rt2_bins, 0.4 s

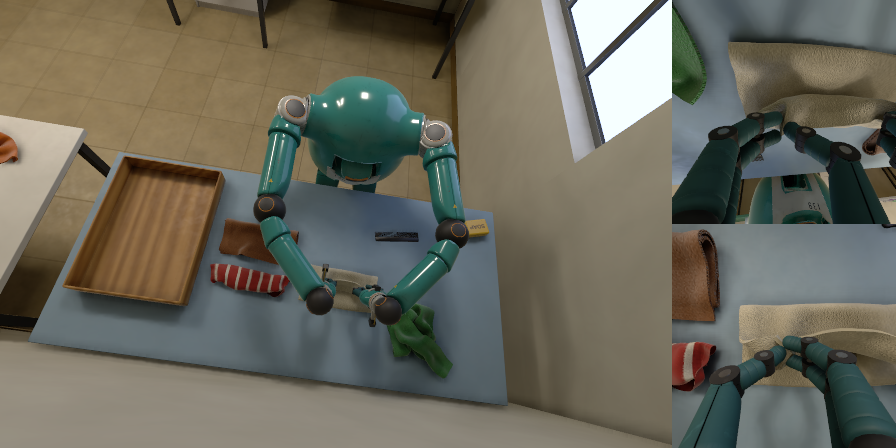R 545 -56 77, -39 2 -92, -1 100 2, 0, tips 0 -6 143, 12 7 145, -12 8 145. L 549 92 79, -38 -13 -92, 4 -99 12, 1, tips 0 8 143, 12 -10 145, -12 -10 145. Base. Camera 756 -87 1117, -38 5 -92, -12 99 10

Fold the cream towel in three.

0 130 128 126 128 128 128 255 128 128 128 128 128 128 128 127 128 129 128 126 127 129 128 255 128 128 128 128 128 128 128 128 128 128 128 128
